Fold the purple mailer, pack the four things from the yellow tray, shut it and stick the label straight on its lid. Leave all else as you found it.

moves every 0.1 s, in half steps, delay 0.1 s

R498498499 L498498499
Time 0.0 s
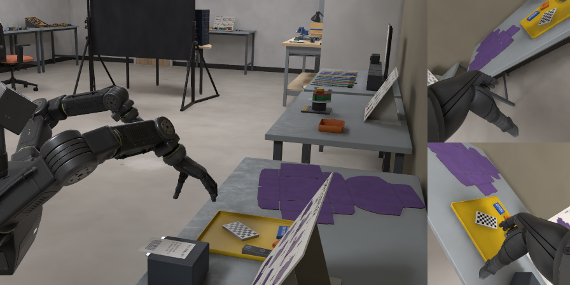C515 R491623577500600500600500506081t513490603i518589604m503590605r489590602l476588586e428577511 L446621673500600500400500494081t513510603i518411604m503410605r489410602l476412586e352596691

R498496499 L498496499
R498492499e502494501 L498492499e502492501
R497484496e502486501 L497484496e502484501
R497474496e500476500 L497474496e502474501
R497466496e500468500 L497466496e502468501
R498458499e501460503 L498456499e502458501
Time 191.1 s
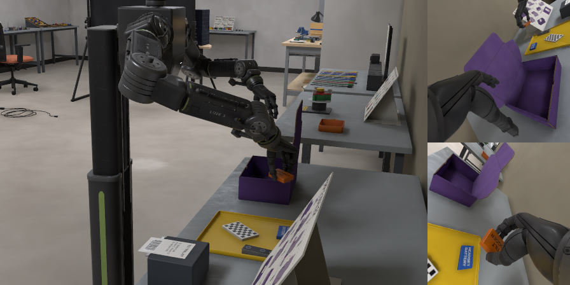C515 R549607586513599501569490572035t513513605i520562605m505560606r492534548l482534544e461540551 L548597712511598485440518578081t513511603i520411604m505411605r492466555l482467550e481563792

R488490642504490500500e532532513
R489492640503490499500r500501499l500501499e536542518
R487492639503490499500
R487492639503490499500
R487492639503490499500t498516497i500498499m500487495r499501500
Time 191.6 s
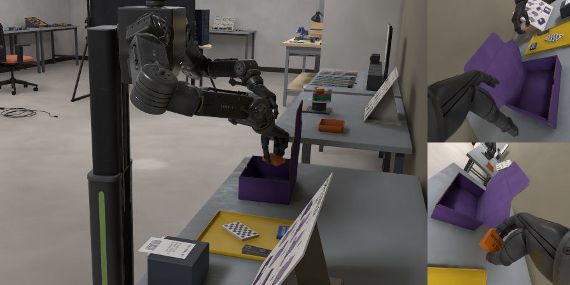C515 R547605616512599504564489576035t513513605i520562605m505560606r492535547l482535543e467547553 L548597712511598485440518578081t513511603i520411604m505411605r492466555l482467550e481563792

R487492639501490498500t498514498i500499500m500488496
R487492639501490498500t498513498
R490494638501490498500i500499500
R490496638501490498500
R492506635498484499500
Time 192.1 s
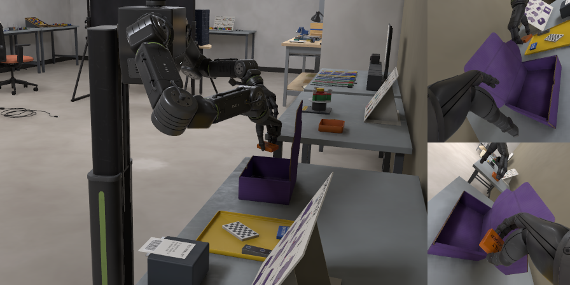C515 R545604645513599505558488581036t512513605i520562605m505560606r491536547l482535543e478562564 L548597712511598485440518578081t513511603i520411604m505411605r492466555l482467550e481563792

R497524626494474499500t500515497
R503546611488464498500t500517497i500497500m500486495
R505568590485458498500t500519496
R508584564485458498500
R514600537485460498500t501519496i499497499
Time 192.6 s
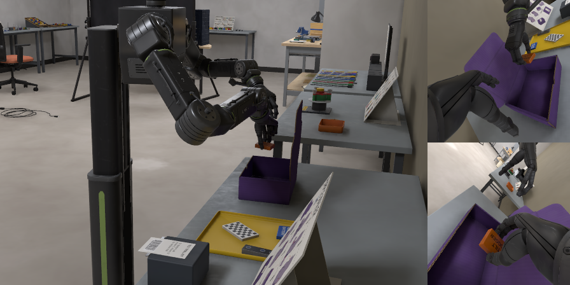C515 R545612669512599501539494592035t512513605i520562605m506560606r491536547l482535543e492574582 L548597712511598485440518578081t513511603i520411604m505411605r492466555l482467550e481563792

R529610514489470499500
R549612495494482499500
R559614484
R555614483
R540606486
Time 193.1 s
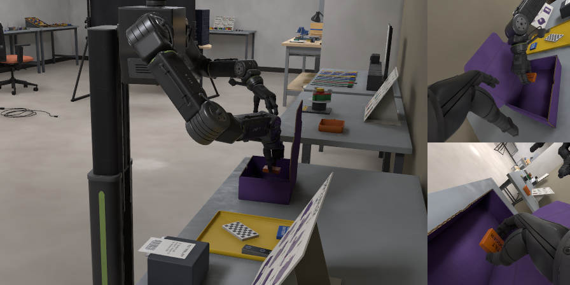C515 R554635672512599497523500597035t512513605i519562605m506560606r491536547l482535543e498576593 L548597712511598485440518578081t513511603i520411604m505411605r492466555l482467550e480563792

R522588489
R507562492m498485494
R499534493
hold
Rt500516497i500499500m500487495
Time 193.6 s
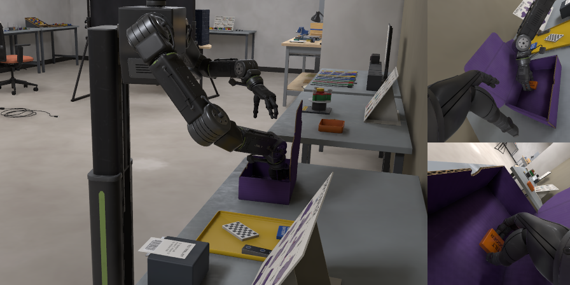C515 R558650671513599497523500597035t512513605i519562605m505560606r491536547l482535543e499580601 L548597713511598485440518578081t513511603i520411604m505411605r492466555l482467550e480563792

Rt501518497i500498500m500486495
Rt501519496
Rt500519496
hold
hold
L499498497
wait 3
R498498499500500500500
hold
hold
L496498498
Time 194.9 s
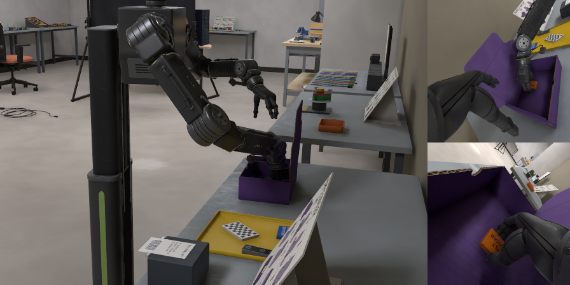C515 R558650671513599497523500597035t512513604i519562605m505560606r491536547l482535543e499580601 L548597712511598485440518578081t513511603i520411604m505411605r492466555l482467550e481563792

Rt499516497m500487495
Rt500507499i500499500m500495498
Rt500499500i500501500m500501500
Rt500499500
Rt500498500i500502500m500501500
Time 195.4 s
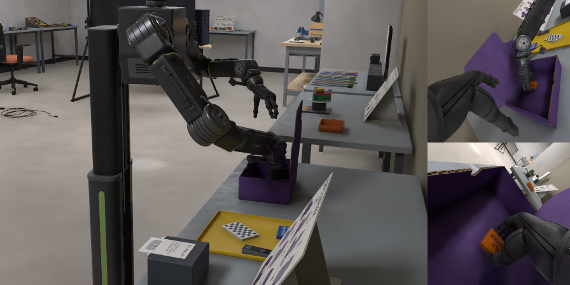C515 R558650671513599497523500597038t512511604i519563605m505561606r491536547l482535543e499580601 L548597712511598485440518578081t513511603i520411604m505411605r492466555l482467550e481563792

Rt500498500i500503500m500502500
Rt500496500i500505500m500505500
Rt500496500i500507501m500509500r500499504l500499501
Rt500499500r500499503l500498504
Ri501504500m500504499r501498504l500499503
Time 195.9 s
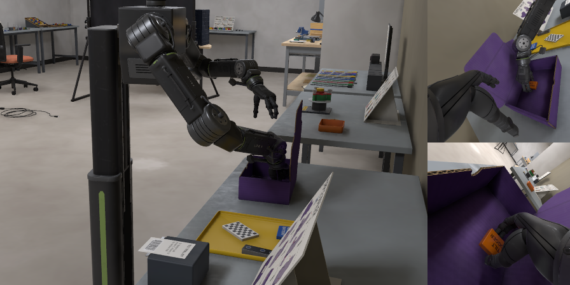C515 R558650671513599497523500597048t512507605i519568605m505568606r491535549l482535543e499580601 L548597712511598485440518578081t513511603i520411604m505411605r492466555l482467550e481563792

R498498499i501503500r500499504l501499505
R496472498498500499500
R492438498i501502500r500501503l501499503
R474404502i500499500r500500502
R451388510i500498500l500500501
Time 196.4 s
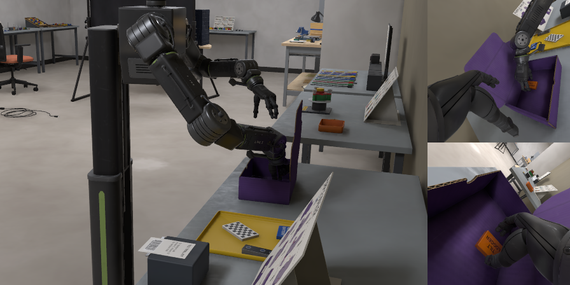C515 R557644671514599497523500597051t512508605i520572605m505570605r492534554l482533549e499579599 L548597712511598485440518578081t513511603i520411604m505411605r492466555l482467550e481563792

R436380513502504501500l500500501
R434378512504508502500
R448382499508520502500
R468388480512532502500
R481400451517542502500
